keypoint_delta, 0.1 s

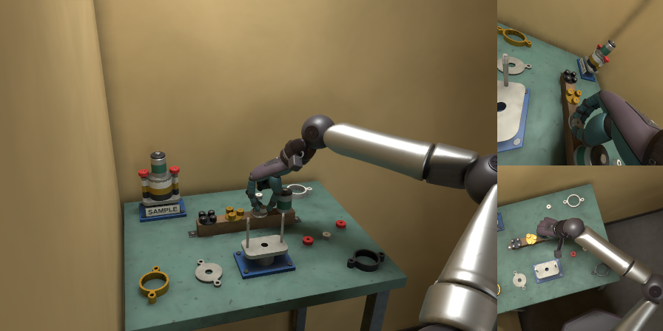R 50 519 855, 0 100 0, -95 0 31, 11, tips 14 33 124, 24 60 126, 6 59 125, -10 43 56, -22 42 51. Base. Camera 585, 1 43 90, 100 -2 0

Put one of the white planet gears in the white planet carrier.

R500506500489499503510499497t501511497i499494498m500496498r500500500l500500500 B500500500
